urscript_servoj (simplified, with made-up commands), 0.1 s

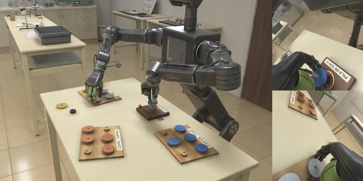R joints 91 47 -104 108 66 -42 32, 504 -118 28, 3 2 -100, 77 64 3, 47, tips 15 16 125, 24 78 126, 6 78 125, -10 40 66, -22 39 60. L joints 95 57 -102 126 118 -55 -54, 304 116 63, -1 -3 -100, 34 94 -3, 41, tips 16 -18 124, 24 -75 126, 6 -74 125, -10 -41 61, -21 -40 55. Torso joints 409. Base. Camera 907 1089 605, -43 -81 -39, -89 46 0
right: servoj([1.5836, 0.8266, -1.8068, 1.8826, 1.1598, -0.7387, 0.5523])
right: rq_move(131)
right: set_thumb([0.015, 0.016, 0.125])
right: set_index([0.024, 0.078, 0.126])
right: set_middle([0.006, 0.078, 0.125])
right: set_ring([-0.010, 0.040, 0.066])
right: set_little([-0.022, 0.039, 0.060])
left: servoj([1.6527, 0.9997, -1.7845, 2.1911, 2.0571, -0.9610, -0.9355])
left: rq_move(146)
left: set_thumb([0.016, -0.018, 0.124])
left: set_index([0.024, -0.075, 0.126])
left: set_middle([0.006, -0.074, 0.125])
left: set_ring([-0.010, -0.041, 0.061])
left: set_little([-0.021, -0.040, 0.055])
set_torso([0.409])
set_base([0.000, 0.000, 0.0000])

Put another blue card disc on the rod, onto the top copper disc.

right: servoj([1.5804, 0.8239, -1.8061, 1.8809, 1.1551, -0.7376, 0.5561])
right: rq_move(138)
right: set_thumb([0.015, 0.017, 0.125])
right: set_index([0.024, 0.077, 0.126])
right: set_middle([0.006, 0.077, 0.125])
right: set_ring([-0.010, 0.040, 0.067])
right: set_little([-0.021, 0.039, 0.059])
left: servoj([1.6171, 0.9973, -1.7989, 2.1877, 2.0195, -0.9344, -0.9465])
left: rq_move(153)
left: set_thumb([0.016, -0.019, 0.124])
left: set_index([0.024, -0.074, 0.126])
left: set_middle([0.006, -0.072, 0.125])
left: set_ring([-0.009, -0.041, 0.061])
left: set_little([-0.021, -0.040, 0.056])
set_base([0.000, 0.000, -0.0001])
